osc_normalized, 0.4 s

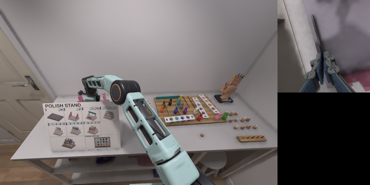R 565 453 51, -1 15 -99, 100 1 -1, 3. Base. Head -2 40. Camera 5 132 713, 76 -3 -65, -3 -100 0

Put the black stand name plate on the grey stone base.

[0.000, 0.001, -0.012, 0.000, 0.000, 0.000, 1.00, 0.000, 0.000, 0.000, 0.000, 0.000]
